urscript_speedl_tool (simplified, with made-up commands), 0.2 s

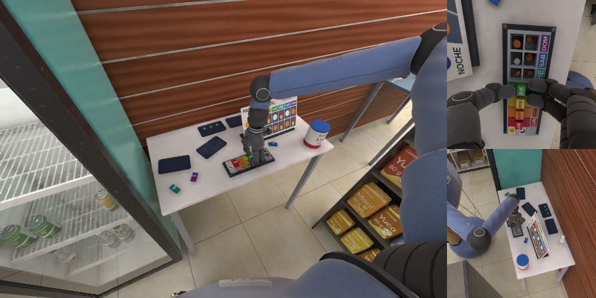R 128 666 551, 0 100 0, 40 0 -92, 19, tips 0 -22 157, 15 20 158, -15 20 158. Base. Camera 686, 0 74 68, 100 0 0

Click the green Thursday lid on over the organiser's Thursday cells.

speedl(in_tool([0.002, -0.001, 0.013, 0.00, 0.00, 0.00]), a=5)
rq_move(228)
set_thumb([0.000, 0.010, -0.007])
set_index([0.000, -0.005, -0.005])
set_middle([0.000, -0.010, -0.004])
set_base([0.000, 0.000, 0.00])
